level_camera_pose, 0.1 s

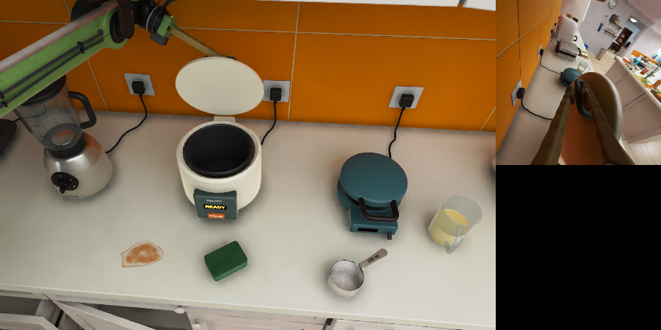R -75 558 802, 85 39 -34, -7 -57 -82, 11. Camera 1834, -1 77 64, 100 1 0
R481639451585539466493443418011

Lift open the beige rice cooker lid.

R481640451585539466493444418030
